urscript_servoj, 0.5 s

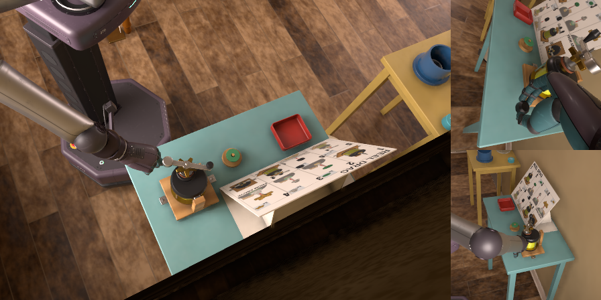R joints 87 76 48 108 -41 15 -60, 407 -201 870, 0 0 -100, 84 54 0, 18, tips 14 30 124, 24 63 125, 6 63 125, -10 43 56, -22 42 51. Torso joints 820. Base. Camera 686 -430 1891, -10 36 -93, 83 55 12
servoj([1.5198, 1.3220, 0.8325, 1.8905, -0.7153, 0.2603, -1.0518])
rq_move(207)
set_thumb([0.014, 0.030, 0.124])
set_index([0.024, 0.063, 0.125])
set_middle([0.006, 0.063, 0.125])
set_ring([-0.010, 0.043, 0.056])
set_little([-0.022, 0.042, 0.051])
set_torso([0.820])
set_base([0.000, 0.000, 0.0000])

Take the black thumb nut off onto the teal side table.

servoj([1.4825, 1.4509, 0.7558, 1.8096, -0.7591, 0.1932, -1.0956])
rq_move(244)
set_thumb([0.014, 0.031, 0.123])
set_middle([0.006, 0.063, 0.124])
set_ring([-0.011, 0.043, 0.055])
